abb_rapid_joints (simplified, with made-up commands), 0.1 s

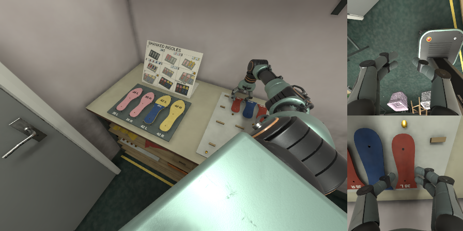R joints 13 66 46 64 -83 -66, 353 -751 902, 0 0 -100, 89 45 0, 41, tips 0 -30 146, 12 29 147, -12 29 146. L joints -38 9 128 0 -92 89, 207 290 774, -3 13 -99, -11 -99 -12, 30, tips 0 24 145, 12 -23 147, -12 -23 147. Torso joints 758. Base. Head -36 52. Camera 112 -46 1512, 50 -36 -79, -59 -81 0
T_ROB_R: MoveAbsJ [12.9,66.0,46.2,63.7,-83.4,-66.2], v10, fine, tool0;
T_ROB_R: g_MoveTo 41.3;
T_ROB_R: Set_thumb [0.0,-29.6,145.6];
T_ROB_R: Set_index [11.5,28.7,146.5];
T_ROB_R: Set_middle [-11.5,28.8,146.5];
T_ROB_L: MoveAbsJ [-38.1,9.0,127.8,0.1,-91.6,89.3], v10, fine, tool0;
T_ROB_L: g_MoveTo 29.9;
T_ROB_L: Set_thumb [0.0,24.2,145.4];
T_ROB_L: Set_index [11.5,-22.9,146.7];
T_ROB_L: Set_middle [-11.5,-22.9,146.7];
Set_torso [757.7];
Set_base [0.0,0.0,0.0];
Set_head [-36.1,52.0];

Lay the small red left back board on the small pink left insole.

T_ROB_R: MoveAbsJ [12.2,66.3,47.0,64.3,-83.3,-65.7], v40, fine, tool0;
T_ROB_R: g_MoveTo 40.8;
T_ROB_R: Set_thumb [0.0,-29.5,146.0];
T_ROB_R: Set_index [11.5,28.5,147.1];
T_ROB_R: Set_middle [-11.5,28.9,146.4];
T_ROB_L: Set_thumb [0.0,23.7,144.9];
T_ROB_L: Set_index [11.5,-23.3,146.2];
T_ROB_L: Set_middle [-11.5,-23.3,146.2];
Set_base [-0.1,0.0,0.0];
